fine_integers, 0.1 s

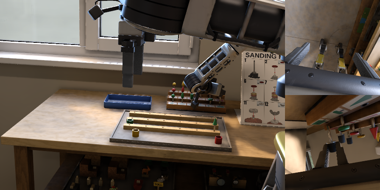R 158 -695 88, -54 -77 -34, 82 -57 0, 18. L 399 64 314, 0 0 -100, 0 -100 0, 110. Base. Camera 259 846 502, 14 -95 -28, -99 -16 4
15845,-69490,8767,19554,10252,-13792,1761,39859,6421,31389,31414,4,-5,11000,0,0,0

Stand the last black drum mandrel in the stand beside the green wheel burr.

15837,-69373,8443,19557,10251,-13791,1025,39859,6417,31390,31414,1,-5,11000,7,0,0
